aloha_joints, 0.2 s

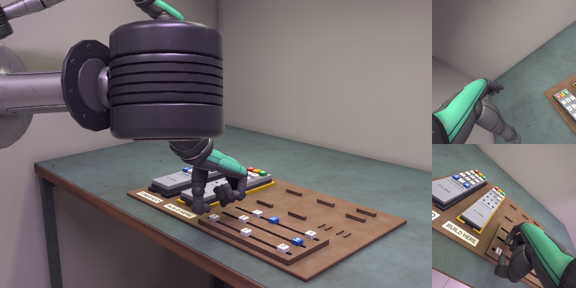R joints 121 68 -122 126 51 -58 74, 503 -226 36, 0 1 -100, 100 -4 0, 13, tips 18 27 107, 17 67 108, 7 44 74, -10 40 66, -21 39 59. L joints 116 24 -80 61 71 -80 37, 701 126 280, 0 0 -100, -100 0 0, 96, tips 15 12 123, 21 -106 124, 4 -106 125, -13 -107 122, -28 -104 102. Torso joints 180. Base. Camera -55 -800 378, 67 69 -26, 71 -70 -1
[2.021, 0.415, -1.399, 1.066, 1.246, -1.398, 0.647, 1.00, 0.015, 0.012, 0.123, 0.021, -0.106, 0.124, 0.004, -0.106, 0.125, -0.013, -0.107, 0.122, -0.028, -0.104, 0.102, 2.117, 1.194, -2.134, 2.199, 0.890, -1.020, 1.284, 0.13, 0.018, 0.027, 0.107, 0.017, 0.067, 0.108, 0.007, 0.044, 0.074, -0.010, 0.040, 0.066, -0.021, 0.039, 0.059, 0.180, 0.000, 0.000, 0.000]

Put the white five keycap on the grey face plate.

[2.020, 0.415, -1.399, 1.065, 1.246, -1.397, 0.647, 1.00, 0.015, 0.012, 0.123, 0.021, -0.106, 0.124, 0.004, -0.106, 0.125, -0.013, -0.107, 0.122, -0.028, -0.104, 0.102, 2.089, 1.175, -2.137, 2.188, 0.861, -1.003, 1.305, 0.08, 0.018, 0.030, 0.107, 0.018, 0.062, 0.108, 0.006, 0.044, 0.073, -0.010, 0.040, 0.065, -0.021, 0.039, 0.059, 0.180, 0.000, 0.000, 0.000]
